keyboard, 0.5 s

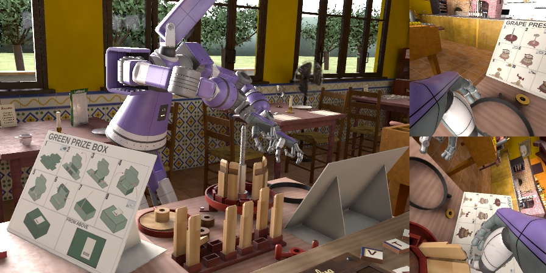R 238 375 1489, 7 83 -55, 99 2 16, 17, tips 15 29 124, 22 62 125, 7 61 125, -10 34 67. L 376 482 1726, -6 82 -57, -100 0 9, 68, tips 15 -5 125, 24 -88 125, 6 -88 125, -10 -41 65. Base. Camera 616, 1 22 98, 100 -3 0

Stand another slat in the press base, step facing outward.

R> a18 r84 s36 i3 e13 l1 z13 thumb 0 -1 0 index 0 2 0 middle -1 2 0 ring 0 3 -1
